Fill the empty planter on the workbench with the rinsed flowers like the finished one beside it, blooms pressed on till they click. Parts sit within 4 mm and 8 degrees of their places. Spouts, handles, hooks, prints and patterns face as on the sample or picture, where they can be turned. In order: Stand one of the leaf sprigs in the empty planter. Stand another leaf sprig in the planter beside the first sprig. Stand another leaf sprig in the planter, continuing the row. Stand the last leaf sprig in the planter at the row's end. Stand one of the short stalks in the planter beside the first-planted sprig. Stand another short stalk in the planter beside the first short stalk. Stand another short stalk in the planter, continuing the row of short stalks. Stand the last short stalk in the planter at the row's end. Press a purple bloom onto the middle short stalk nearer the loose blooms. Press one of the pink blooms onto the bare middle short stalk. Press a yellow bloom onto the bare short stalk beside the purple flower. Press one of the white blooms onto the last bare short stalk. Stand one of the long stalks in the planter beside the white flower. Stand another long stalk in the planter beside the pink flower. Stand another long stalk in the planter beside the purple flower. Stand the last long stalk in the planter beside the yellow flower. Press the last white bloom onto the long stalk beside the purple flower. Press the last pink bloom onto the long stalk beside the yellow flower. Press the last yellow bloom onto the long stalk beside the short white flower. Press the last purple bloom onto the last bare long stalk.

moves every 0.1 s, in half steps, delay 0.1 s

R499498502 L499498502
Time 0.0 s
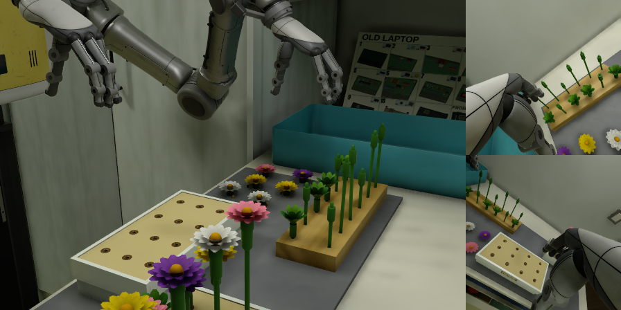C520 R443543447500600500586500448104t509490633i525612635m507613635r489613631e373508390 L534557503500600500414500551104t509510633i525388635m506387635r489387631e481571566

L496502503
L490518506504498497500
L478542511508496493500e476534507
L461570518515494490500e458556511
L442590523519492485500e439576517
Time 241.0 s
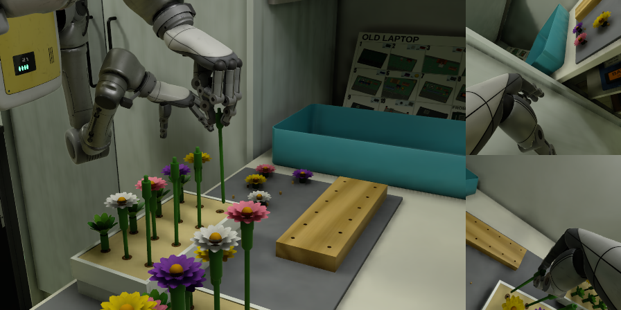C520 R495553451504600495583494445001t516538634i517562635m507547572r489545564e425505395 L470596568518592534402521495104t509510633i525388635m506387635r489387631e397614598

R501476498t498506498
Rt498506498
Rt498507498
Rt498507498
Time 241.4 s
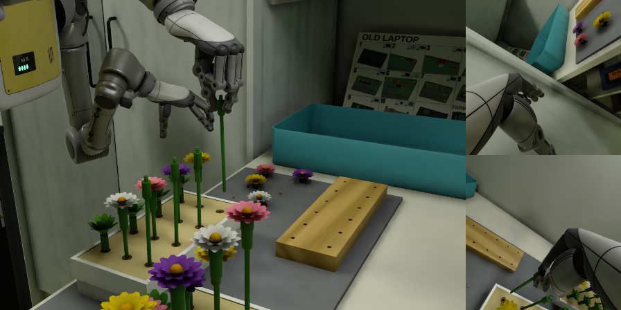C520 R496549450504600495583494445001t516538634i517562635m507547572r489545564e424502395 L470596569518592534402521495104t509510633i525388635m506387635r489387631e397614598

Rt498507498
R496500503t498507498
R491514509t498507498
R486532513t498507498
R487540511t498507498
R492536507t498507498
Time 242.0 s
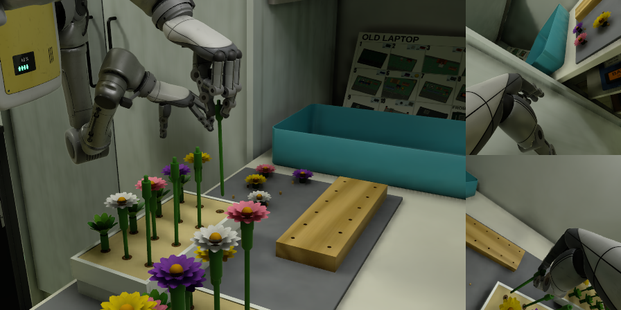C520 R495552452504600495583494445001t516538634i517562635m507547572r489545564e425504395 L470596569518592534402521495104t509510633i525388635m506387635r489387631e397613598

R495524504t498507498
R497514505t498507498
R498506504t498507498
R498506504t498507498
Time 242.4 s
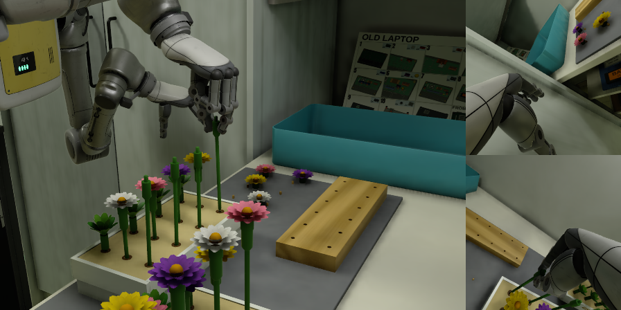C520 R494558452504600495583494445001t516538634i517562635m507547572r489545564e425507394 L470596568518592534402521495104t509510633i525388635m506387635r489387631e397613598

R499506502t498507498
R499506502t498507498
Rt498507498
Rt498507498
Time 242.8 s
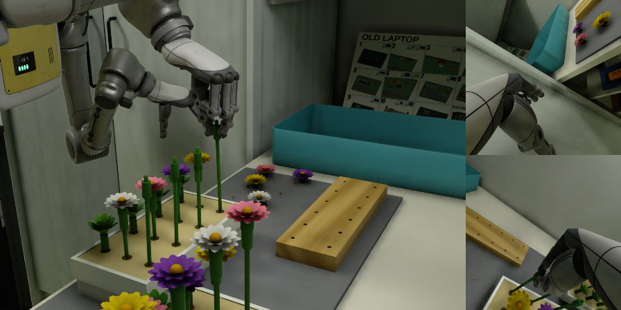C520 R494560452504600495583494445001t516538634i517562635m507547572r489545564e425508394 L470596569518592534402521495104t509510633i525388635m506387635r489387631e397613598

Rt498507498
Rt498507498
R498500504t498507498
R502508501501500503500t498507498
R504518500503500504500t498507498
R503522499t498507498
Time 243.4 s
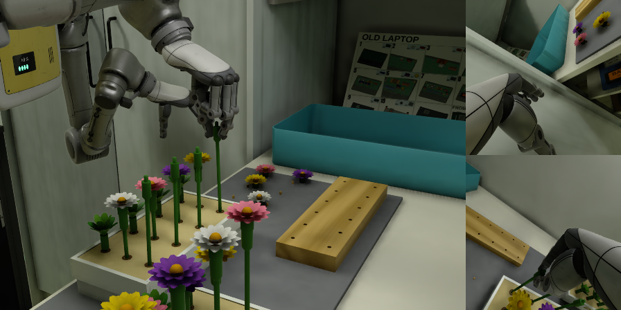C520 R494561452503600495583495445001t516538634i517562635m507547572r489545564e425508395 L470596569518592534402521495104t509510633i525388635m506387635r489387631e397613598

R500522500t498507498
R499514502t498507498
R499506502t499505499i501496499
Rt499502500i500499500
